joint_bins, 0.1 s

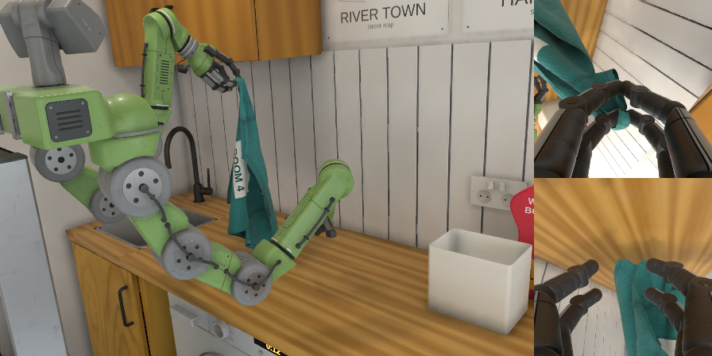R joints 12 25 15 92 164 153 -33, 586 -133 1070, 22 65 -73, -96 29 -2, 49, tips 18 -33 147, 18 33 147, -18 33 147, -18 -33 147. L joints -10 36 93 39 75 -165 -75, 573 108 1467, 75 -13 -65, 64 38 66, 0, tips 18 3 147, 18 -6 149, -18 -5 148, -18 10 148. Torso joints 758. Base. Camera -300 -1005 1567, 64 72 -27, 74 -67 -8

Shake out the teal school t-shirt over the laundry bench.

128 128 128 128 128 128 128 100 128 128 128 128 128 128 128 128 128 128 128 128 128 128 128 128 128 128 128 1 128 128 128 128 128 128 128 128 128 128 128 128 128 128 128 128
